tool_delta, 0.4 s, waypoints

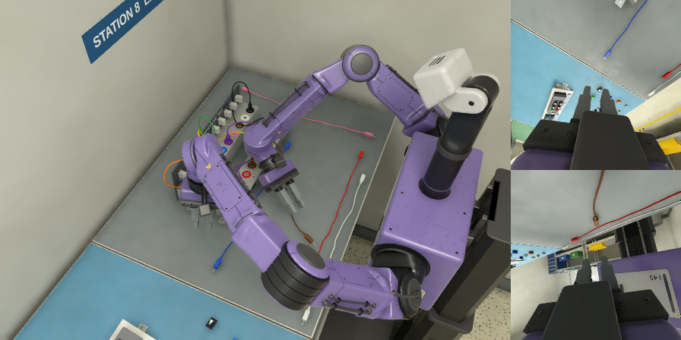R 112 1030 739, 51 57 -65, 79 0 62, 21. L -127 917 611, -8 98 -16, 100 7 -7, 21. Base. Camera 1149, 0 76 65, 100 0 0

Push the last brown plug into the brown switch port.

R558513595500501500500 L500500500 B500500500
